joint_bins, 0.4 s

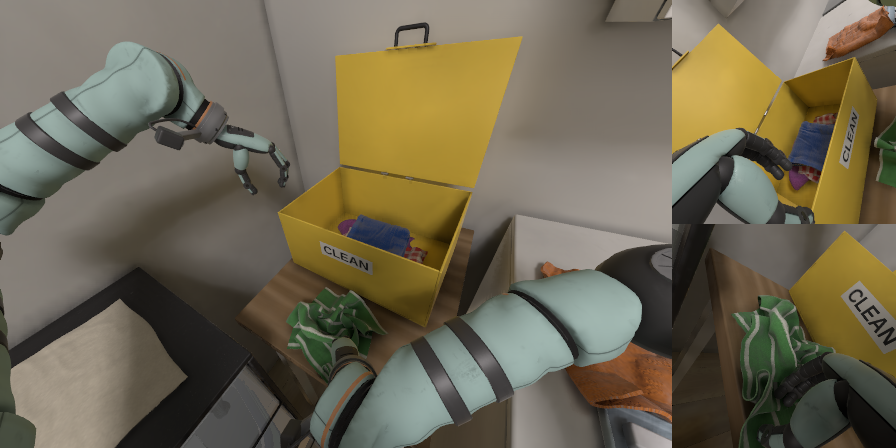R joints 111 18 -93 120 76 -99 141, 372 111 13, 0 1 -100, 91 40 0, 29, tips 13 19 104, 17 60 105, 3 61 105. L joints 101 93 -57 97 142 -87 12, 546 298 283, 0 0 -100, -69 73 0, 40, tips 12 -13 104, 18 -65 105, 4 -66 105. Torso joints 121. Base. Head 20 22. Camera 240 34 474, 72 32 -62, 33 -94 -10

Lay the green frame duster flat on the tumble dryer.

128 128 128 128 128 128 128 73 128 134 128 128 124 128 128 126 128 128 128 128 128 128 128 128 126 128 128 128 128 128 128 128 128 128 128 128 128 128 128 128
